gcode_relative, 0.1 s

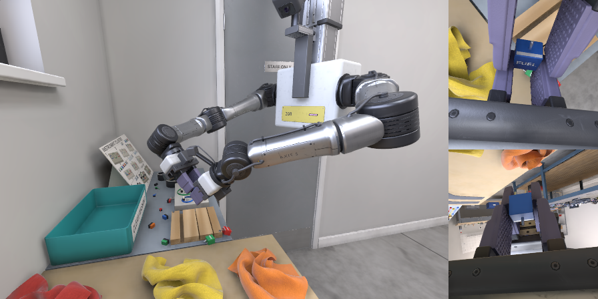R 646 32 1062, -24 67 -71, -94 -34 0, 32. L 638 52 1035, 24 -66 -71, -94 -34 1, 23. Base. Camera 900 532 1292, -58 -79 -22, -81 59 -1

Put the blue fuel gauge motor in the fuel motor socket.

T1 G91 G1 X0.0 Y0.0 Z0.0 A0.0 B0.0 C0.0 S1.8
T2 G91 G1 X0.0 Y0.0 Z0.0 A0.0 B0.0 C0.0 S0.0
